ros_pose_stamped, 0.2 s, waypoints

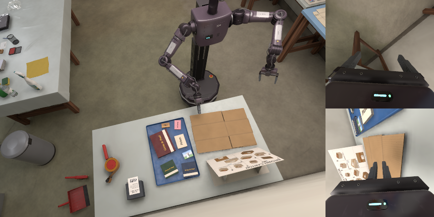R 671 -262 91, 81 -8 -58, -57 6 -82, 14. L 549 375 114, 38 6 -92, 66 69 31, 110. Base. Camera 1275 -565 1492, -46 1 -89, 21 97 -10
right_pose: {position: {x: 0.6710, y: -0.2625, z: 0.0909}, orientation: {x: -0.596, y: 0.658, z: -0.341, w: 0.309}}
right_gripper: {position: 0.0135}
left_pose: {position: {x: 0.5485, y: 0.3746, z: 0.1141}, orientation: {x: 0.382, y: 0.903, z: 0.102, w: 0.168}}
left_gripper: {position: 0.1100}
base: {forward: 0.0000, left: 0.0000, turn_left: 0.000}

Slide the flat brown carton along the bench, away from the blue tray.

right_pose: {position: {x: 0.6713, y: -0.2629, z: 0.0908}, orientation: {x: -0.596, y: 0.658, z: -0.341, w: 0.309}}
left_pose: {position: {x: 0.6029, y: 0.3079, z: 0.1271}, orientation: {x: 0.504, y: 0.819, z: 0.137, w: 0.236}}
base: {forward: 0.0000, left: -0.0001, turn_left: 0.000}
